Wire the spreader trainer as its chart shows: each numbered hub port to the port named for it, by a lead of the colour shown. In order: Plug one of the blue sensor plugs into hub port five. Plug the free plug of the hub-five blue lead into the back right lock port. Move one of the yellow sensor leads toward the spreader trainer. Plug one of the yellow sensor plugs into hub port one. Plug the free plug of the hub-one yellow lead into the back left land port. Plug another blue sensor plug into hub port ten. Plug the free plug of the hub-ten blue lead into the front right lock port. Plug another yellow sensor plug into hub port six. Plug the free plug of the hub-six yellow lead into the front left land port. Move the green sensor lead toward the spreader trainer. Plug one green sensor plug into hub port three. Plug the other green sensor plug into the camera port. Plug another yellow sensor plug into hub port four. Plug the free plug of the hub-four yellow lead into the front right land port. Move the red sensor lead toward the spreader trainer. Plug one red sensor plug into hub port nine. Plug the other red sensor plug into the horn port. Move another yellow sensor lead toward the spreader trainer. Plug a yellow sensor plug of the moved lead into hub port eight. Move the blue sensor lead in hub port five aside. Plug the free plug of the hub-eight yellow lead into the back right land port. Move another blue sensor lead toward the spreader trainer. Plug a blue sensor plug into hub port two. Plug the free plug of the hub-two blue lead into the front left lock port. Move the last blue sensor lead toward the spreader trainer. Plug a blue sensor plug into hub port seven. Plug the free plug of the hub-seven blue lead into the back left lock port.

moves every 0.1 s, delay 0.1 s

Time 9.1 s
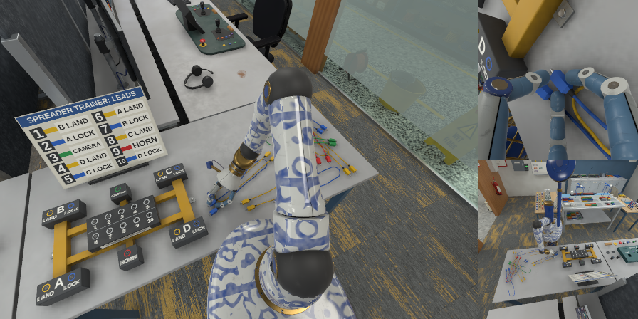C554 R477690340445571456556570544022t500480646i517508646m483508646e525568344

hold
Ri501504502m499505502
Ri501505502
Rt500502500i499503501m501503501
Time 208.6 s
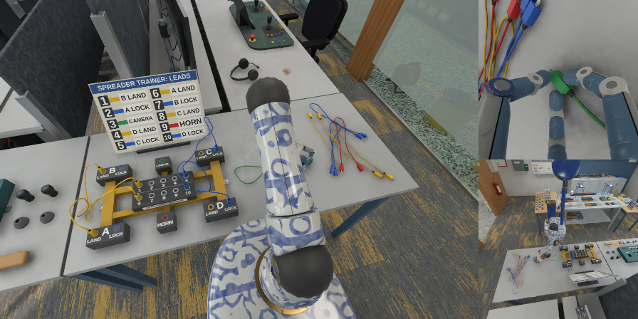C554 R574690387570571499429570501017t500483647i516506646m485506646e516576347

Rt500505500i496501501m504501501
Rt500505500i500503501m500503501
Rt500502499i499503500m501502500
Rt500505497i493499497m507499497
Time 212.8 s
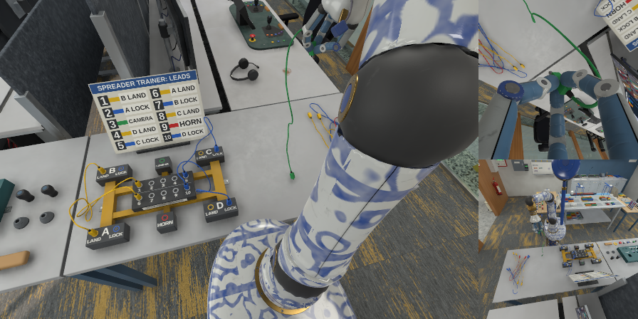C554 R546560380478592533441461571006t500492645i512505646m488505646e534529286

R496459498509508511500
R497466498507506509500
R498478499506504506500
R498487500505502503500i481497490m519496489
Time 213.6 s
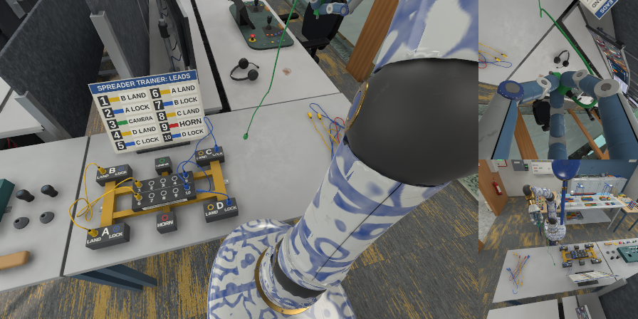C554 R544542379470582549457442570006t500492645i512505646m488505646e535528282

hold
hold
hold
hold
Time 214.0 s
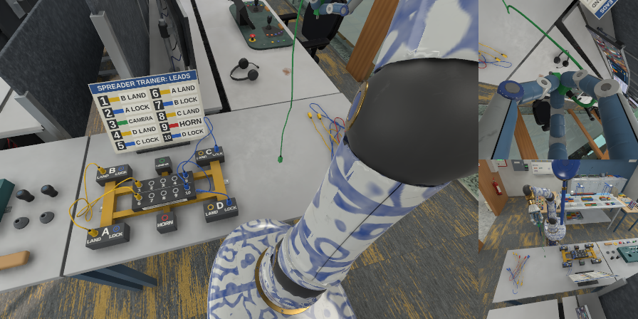C554 R544542379470581549457442569006t500492645i512505646m488505646e535528282

hold
Ri481497489
R500502498500499501500
R500507493499494501500
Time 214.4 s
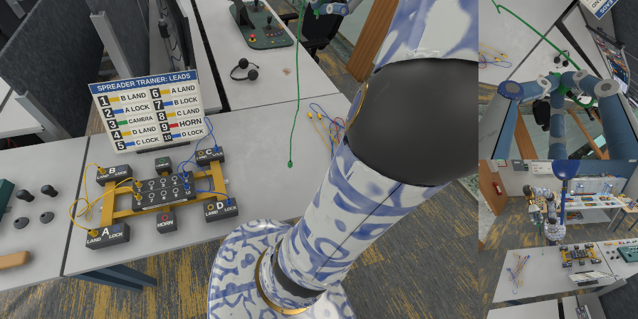C554 R544542379469581549457442569006t500492645i512505646m488505646e535528282

R500512489497489501500
R500515487495486502500
R498518486493484504500
R492522486491484505500
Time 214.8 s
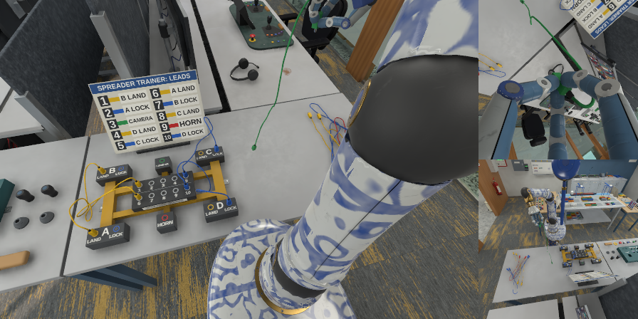C554 R543548374460583539448444564006t500493645i512505645m488505646e535528283

R485527487490485506500
R475532490489486507500
R468535493489489507500
R463535496490493504500
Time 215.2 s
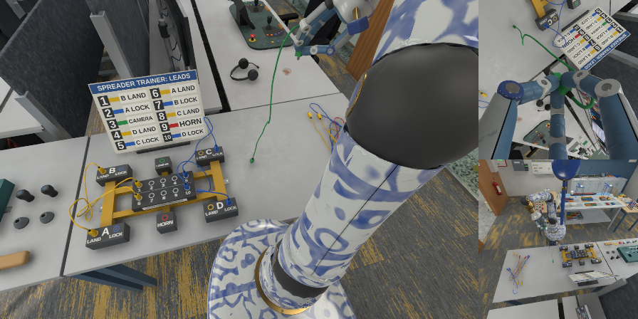C554 R535560369446582517440448560006t500493645i512505645m488505646e536529286

R461533498491495501500
R460532499492497500500
R459533501493498500500
R458534500495499501500
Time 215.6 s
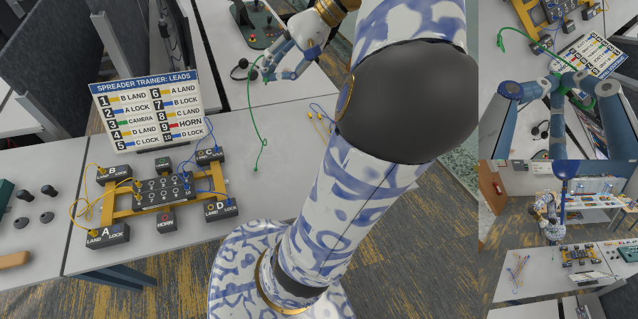C554 R518575368443582503437454562006t500493645i512505645m488505646e534529287

R457533499497500500500
R457532498499500495500
R456532497499500492500
R455532497500500492500
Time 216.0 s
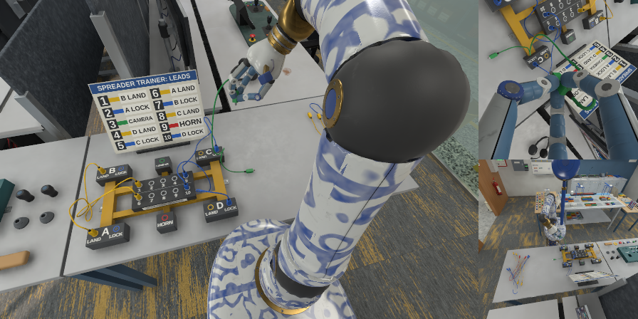C554 R499590367446584498434460564006t500493645i511505645m488505646e531529288

R456531496501501493500
R455531495502501492500
R455530494503501492500
R455530494503501493500
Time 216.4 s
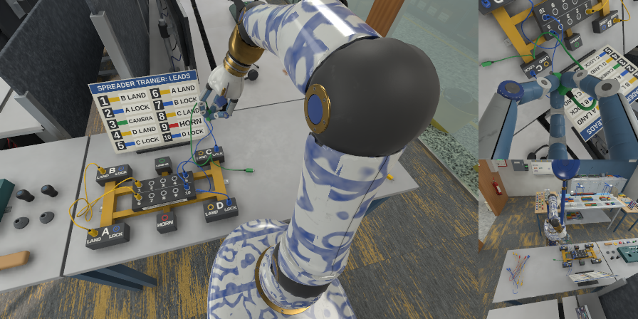C554 R480604365457590499430467564006t500493645i511505645m488505646e527529289

R455529493503502494500
R454529492503502495500
R454529491504501496500i481496490
R454529491504501499500
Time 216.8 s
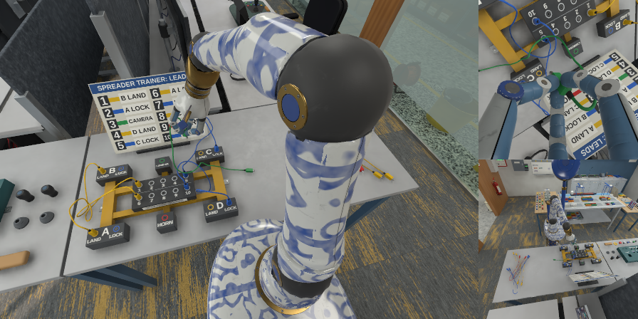C554 R460617362465594503428471564006t500493645i511505645m488505646e522531294

R455528491506502502500
R459528492509502503500
R463530492511502504500
R468532493511503506500
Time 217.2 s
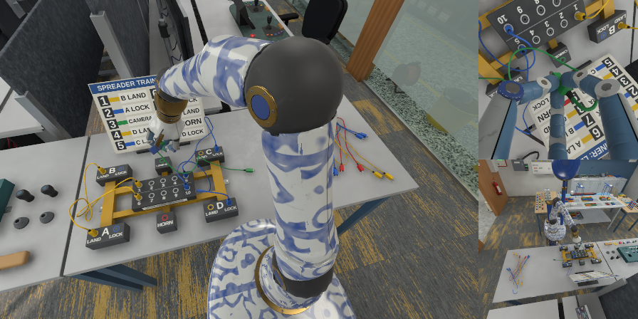C554 R442630359464592512430464562006t500493645i511505646m488505646e514533299

R473534494510502508500
R479536496510502508500
R486536497511502508500
R493536498510502508500
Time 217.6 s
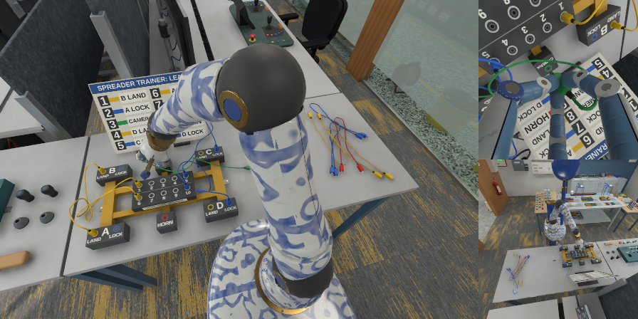C554 R430645357456586526436449557006t500493645i511505646m488505646e507537302

R498535499508501507500
R500535501507501505500
R501533501505501504500
R501530501503501503500
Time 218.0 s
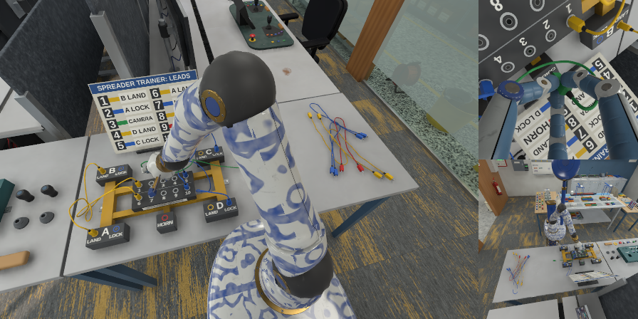C554 R429660356449578536441438552006t500493645i511505646m488505646e500543310

R502524501502501502500
R501513500
hold
hold
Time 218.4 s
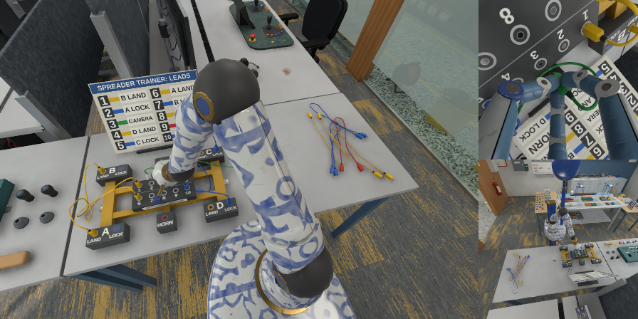C554 R429669356447576538443435551006t500493645i511505646m488505646e496549317

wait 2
R500504501500500499500
R501508501
R501509501500501499500
R501509500500501499500
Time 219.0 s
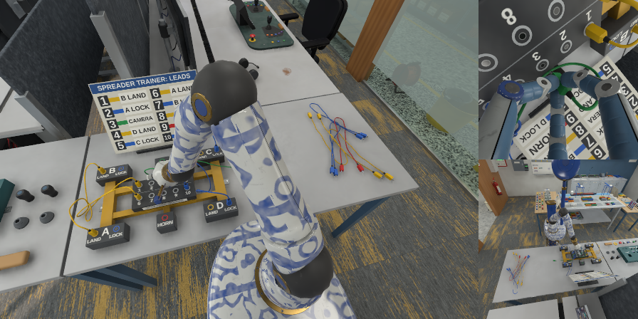C554 R429670357448577538443436551006t500493645i511505646m488505646e495550317

R500507500
R500507500
R501507500
R501506500
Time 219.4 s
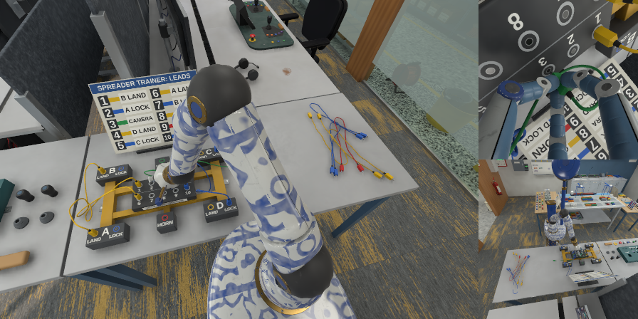C554 R429674357449577539443436551006t500493645i511505646m488505646e493552319

R500504500
hold
hold
R500504500t500502499i477493486m524493486
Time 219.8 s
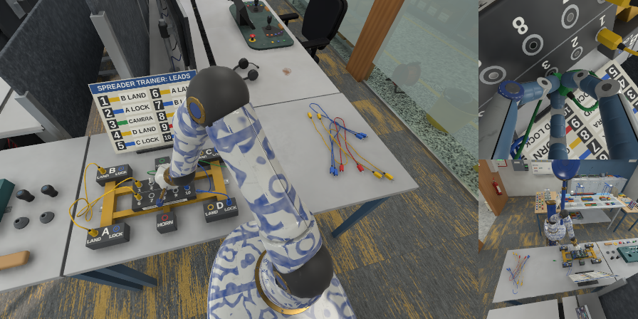C554 R429675357449577539443436551006t500493644i511506646m488506645e493553320

R500506500t500507496i472491481m528490481
R500507500i472490480m529490480
R500508500t500506497i473491482m528491482
R500509500
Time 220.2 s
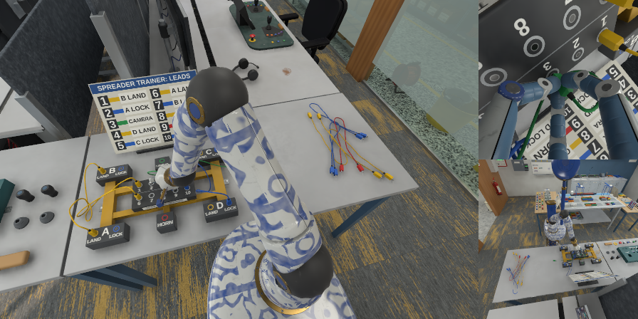C554 R429676357449577539443436551005t500495643i511506645m488506645e492554320

R500509501
R499507501t500504498
Rt500511493i477487485m522487485
hold
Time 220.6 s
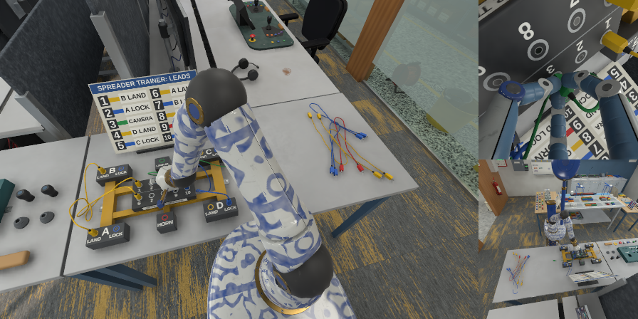C554 R429677357449576539443436551005t500495643i511506645m489507645e491555321

hold
Rm523488485
R500503501
R499501501
R499499501
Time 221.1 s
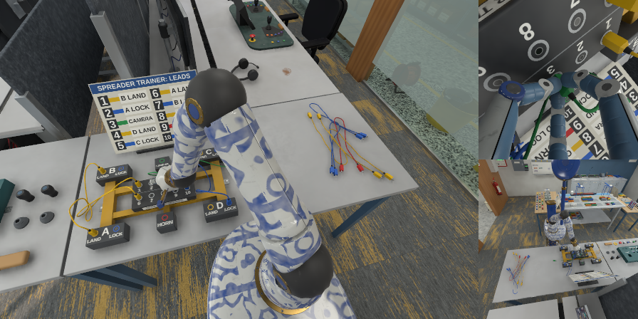C554 R429677357449577539443436551004t500496643i512505645m489506645e492555321

R499497501
Ri476490484
hold
hold
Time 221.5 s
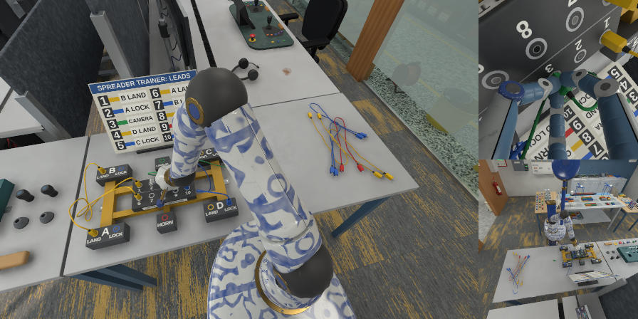C554 R430676357449577538442437551004t500495643i512504645m489504645e492554320

Rt500506496i487496493m512495493
Rt500501500i499500500m501500500
Rt500499500i501500500m499501500
Rt500499500i501501500m499501500
Rt500498499i501501499m499501499
Rt500498499i502502499m498502499
Rt500491501i504505500m495504500
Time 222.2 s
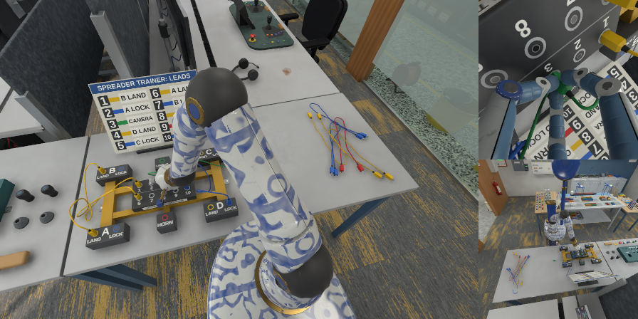C554 R429676357449577539443436551009t500492644i514504646m486505646e492554320

Rt500488503i504505501m496504501
Rt500491502i502503501m498503501
Rt500496502
R503497498t500496502
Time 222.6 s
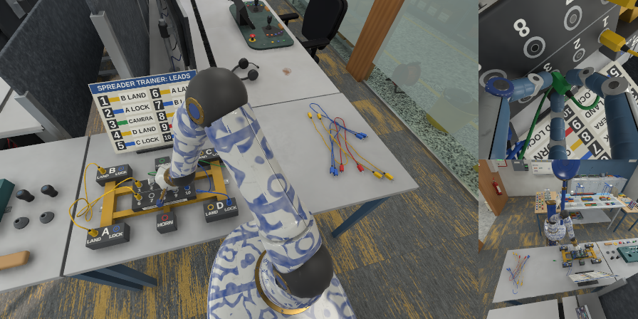C554 R429676357449577539443436551022t500483645i518509646m482509646e492554320

R507491494i500501500
R510485491t500497501
R510481491t500499500
R511475491t500501500m500500501
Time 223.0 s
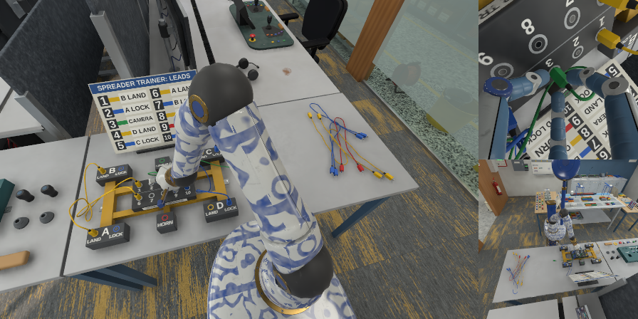C554 R432673355449577539443436551024t500480647i518510646m483510646e495550317

R511464491t500501500
R515456492
R521454495
R527458500
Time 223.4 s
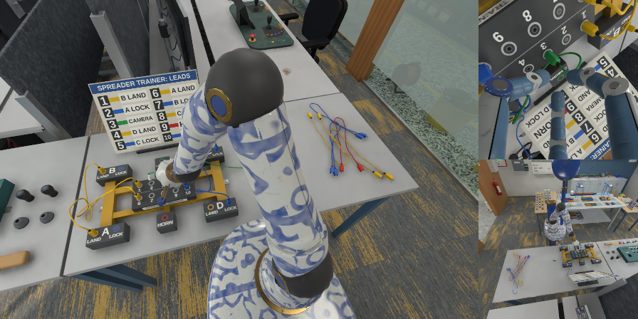C554 R437658351449577539443436551024t500480647i518510646m482510647e504539307

R531466504
R531473506
R528480506
R521485506
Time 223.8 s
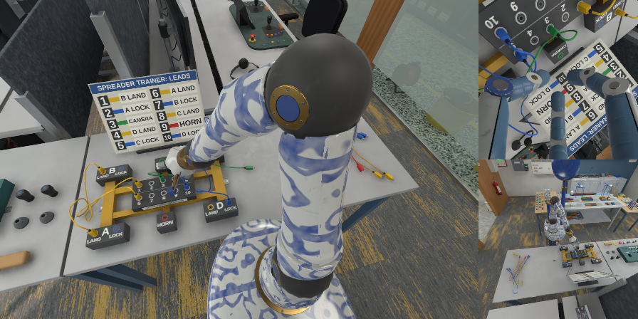C554 R450643351449577539443436551024t500480647i518510646m482510647e521531296

R511492504
hold
hold
R500500500
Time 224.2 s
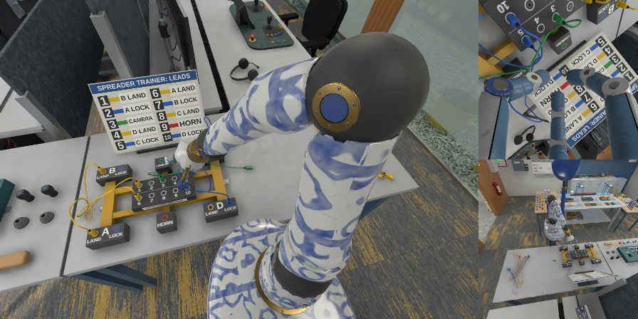C554 R455639353449577539442436552024t500480647i518510646m482510647e529530294

hold
hold
hold
R501502501500499498500
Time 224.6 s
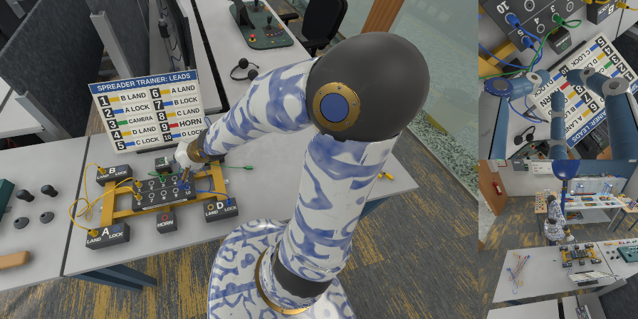C554 R455639353449577538442436552024t500480647i518510646m482510647e529530294

R503506503500496493500
R506511506499492487500
R510516509497489481500
R517521511496486475500
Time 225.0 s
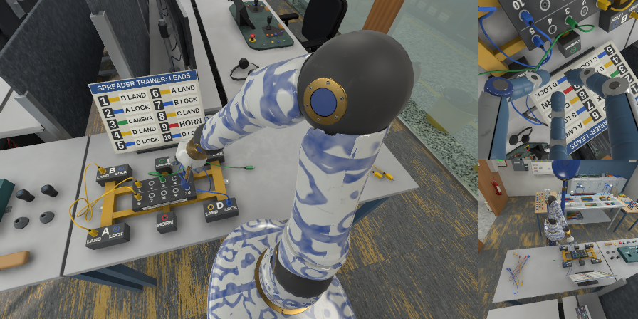C554 R458643354457584534430446547024t500480647i518510646m482510647e527531296

R524523513495483470500e482511525
R532523515494481465500e474513525
R538518515493480461500e468515523
R542510516492480459500e462517519
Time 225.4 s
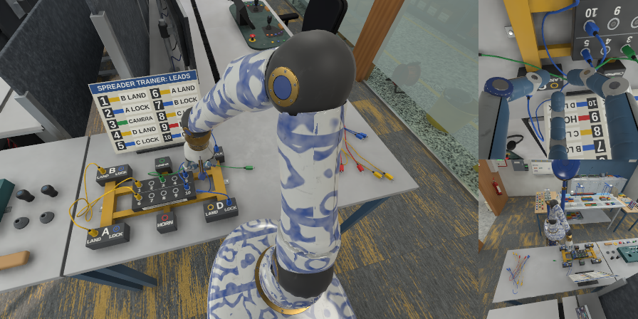C554 R470653360493598519404488527024t500480647i518510646m482510647e521536307

R541500516491481459500e459519514
R537489515491484460500e458519509
R530480513493488463500e460518504
R523476510494491468500e465516500
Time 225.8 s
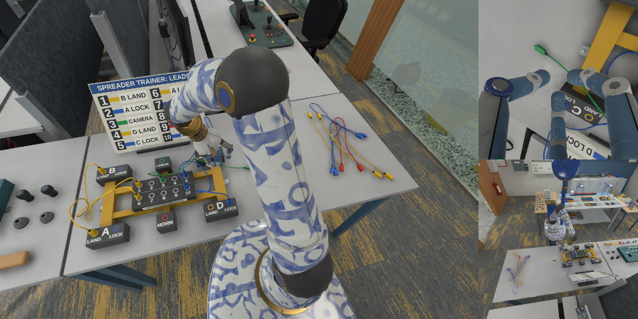C554 R488651366544589511410545500024t500480647i518510646m483510647e505543313

R515478507496493475500e472513498
R508484504498496483500e481509498
R504491502499498491500e489505499
hold
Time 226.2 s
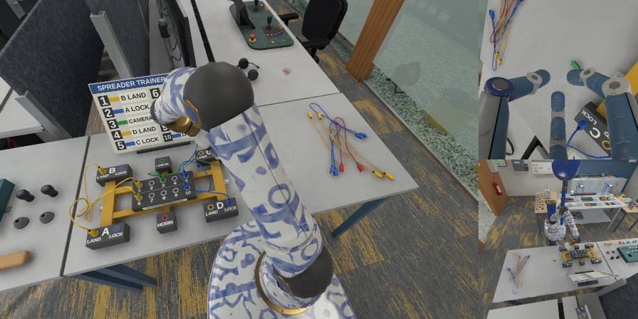C554 R495642369569572511429570490024t500480647i518510646m483510647e494548313

R500500500500500499500
R500500500
hold
R503505500
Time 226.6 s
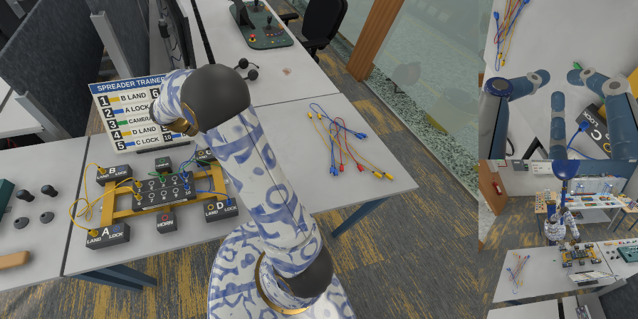C554 R495642369570571511430571489024t500480647i518510646m483510647e493548313

R508516501
R511523501
R512523501500501500500
R509516501
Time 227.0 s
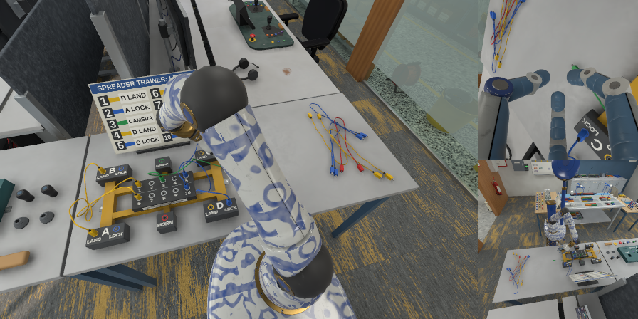C554 R498649369570571511430571489024t500480647i518510646m483510647e492550315

R503507500500500500500
hold
R500500500
hold
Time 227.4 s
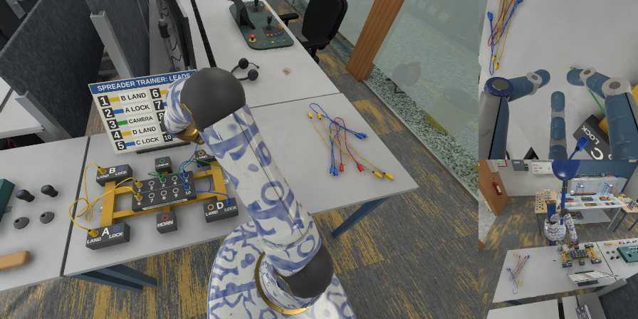C554 R500652369570570510430571490024t500480647i518510646m483510647e491552317

R495497503
R484492509
R474489515
R467488520
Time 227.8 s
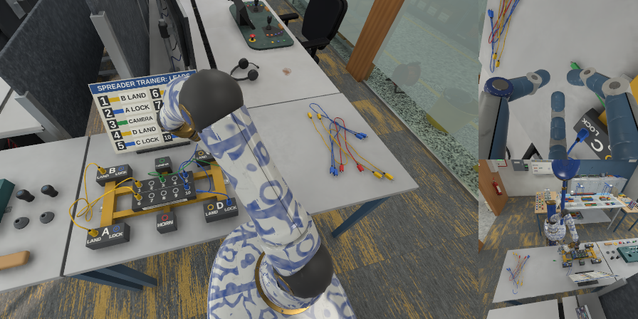C554 R495650372570571510430571490024t500480647i518510646m483510647e490553317

R471497517500499501500
R484512510
R495516504
R499509501501500500500
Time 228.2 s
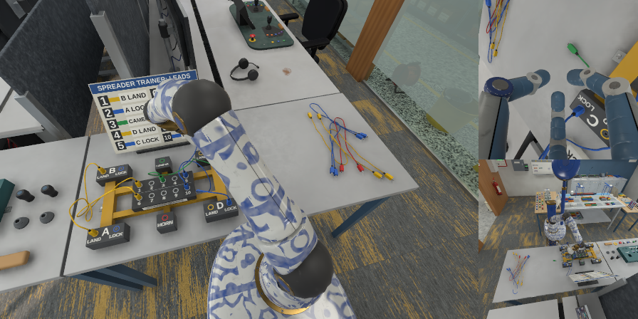C554 R486651378570571510430570489024t500480647i518510646m483510647e486559321

hold
hold
hold
R514503502500503500500
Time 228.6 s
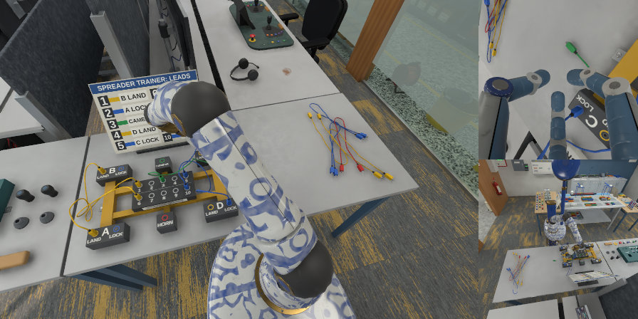C554 R486653378570571511430571490024t500480647i518510646m483510647e485561321

R529509505500505500500
R539518507500507500500
R540526506500508500500
R528537503500506500500
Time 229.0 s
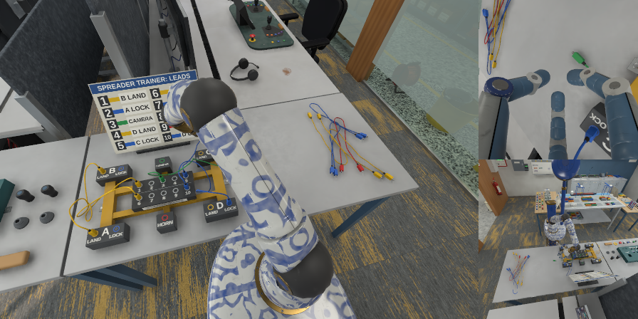C554 R498658380571571505429571495024t500480647i518510646m483510647e488561324

R514545502
R504540501
R501530500
R500516499
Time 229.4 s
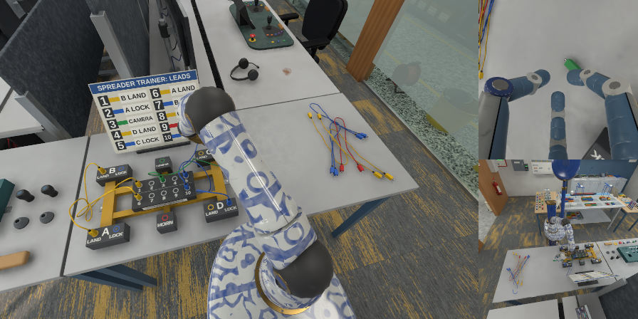C554 R504675381571570502430571498024t500480647i518510646m483510647e487570331

R500505499
hold
hold
R505507500
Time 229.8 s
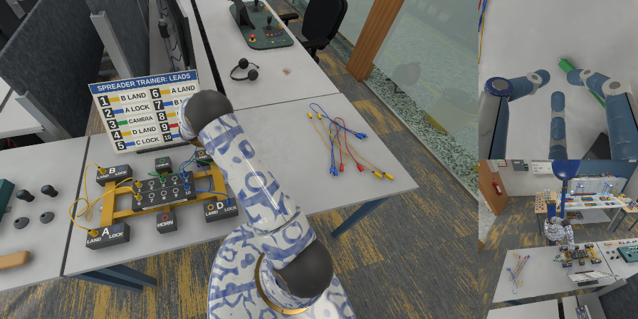C554 R504678381571571502429571498024t500480647i518510646m483510647e486573332

R511515500
R513518500
R511516500
R509515500
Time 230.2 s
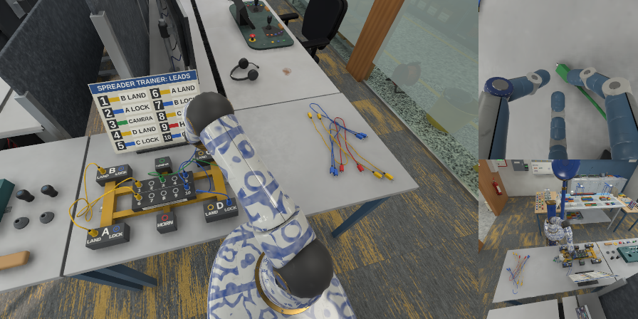C554 R508684380571571502429571498024t500480647i518510646m483510647e486575334

R508513500
R506511500
R503509500
R501505500m500501500
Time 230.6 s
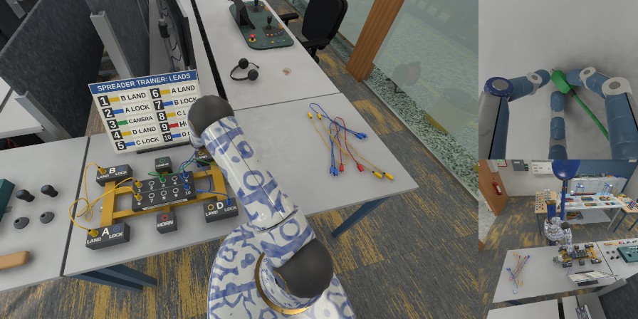C554 R511689381571571502429571498023t500480647i517509646m483508646e486579336

hold
Ri500504502m500505501
Ri500505502m500506501
R502503500499501500500t500503500i499504502m502504501
Rt500505500i496501501m504501501
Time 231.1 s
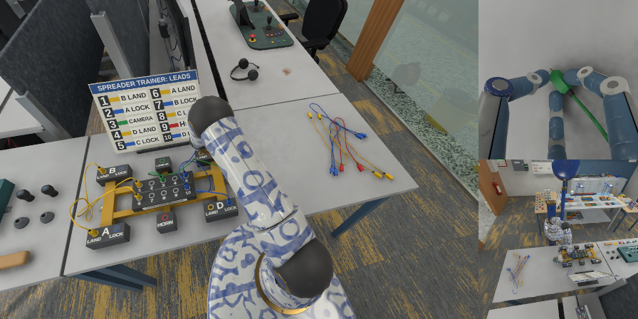C554 R511690381571571502429571498021t500480647i517507646m483506646e486579336

R501503500500500500500t500505500
R501502500t500505500i496501501m504501501
Rt500505500i496501501m504501501
Rt500505500i500504501m500504501
